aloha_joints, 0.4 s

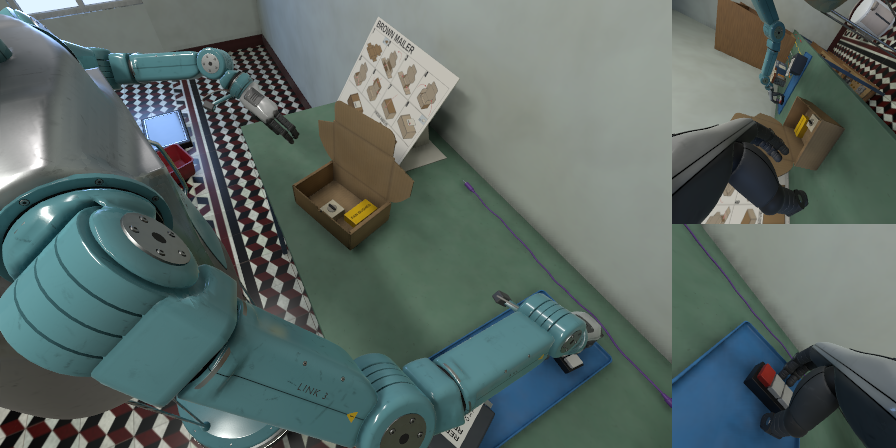R joints 32 36 -9 59 17 -46 13, 565 -546 822, 3 -21 -98, 94 -32 10, 52, tips 15 13 124, 21 81 125, 4 81 125. L joints 23 61 -32 116 88 -44 -65, 436 211 947, 42 -15 -90, -8 98 -20, 55, tips 15 -12 124, 21 -82 125, 4 -82 125. Torso joints 355. Base. Camera 121 -430 1467, 36 49 -79, 78 -62 -2
[0.407, 1.065, -0.567, 2.023, 1.536, -0.774, -1.128, 0.57, 0.015, -0.012, 0.124, 0.021, -0.082, 0.125, 0.004, -0.082, 0.125, 0.553, 0.630, -0.157, 1.030, 0.291, -0.798, 0.223, 0.55, 0.015, 0.013, 0.124, 0.021, 0.081, 0.125, 0.004, 0.081, 0.125, 0.355, 0.000, 0.000, 0.000]

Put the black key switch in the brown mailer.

[0.408, 1.064, -0.567, 2.022, 1.536, -0.774, -1.129, 0.57, 0.015, -0.012, 0.124, 0.021, -0.082, 0.125, 0.004, -0.082, 0.125, 0.551, 0.630, -0.157, 1.031, 0.290, -0.798, 0.224, 0.42, 0.015, 0.022, 0.124, 0.021, 0.073, 0.125, 0.004, 0.073, 0.125, 0.355, 0.000, 0.000, 0.000]
